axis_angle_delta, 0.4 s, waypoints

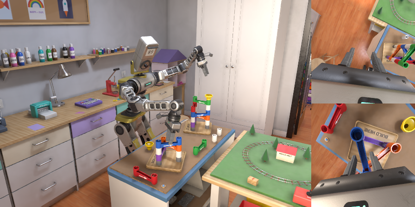R 513 -505 161, -15 -14 -98, -68 73 0, 38. L 481 338 382, 36 10 -93, 5 -99 -9, 50. Base. Camera 1008 -1625 780, -43 85 -31, 89 45 -2

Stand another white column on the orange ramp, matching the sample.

right position: 2.7 5.2 3.9; rotation: -0.01 -0.45 0.89 23.5; gripper: 5.4
left position: 0.0 0.0 0.0
base: 0.0 0.0 0.0
